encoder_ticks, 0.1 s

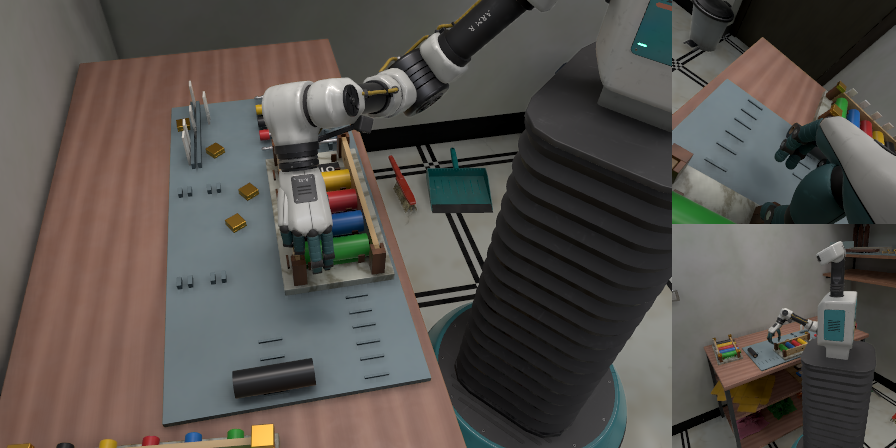R joints 14 33 107 60 -87 -34, 464 -296 943, 0 2 -100, 65 76 1, 44, tips 15 17 125, 24 76 126, 7 76 125, -10 40 65, -22 39 58. Torso joints 408. Base. Camera 884 100 1621, -52 -44 -73, -64 77 -1
2211,2428,3266,2731,1057,1667,44,15,17,125,24,76,126,7,76,125,-10,40,65,-22,39,58,408,0,0,2048

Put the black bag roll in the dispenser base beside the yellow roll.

2305,2337,3138,2681,1059,1587,44,15,17,125,24,76,126,6,76,125,-10,40,65,-21,39,59,408,0,0,2048
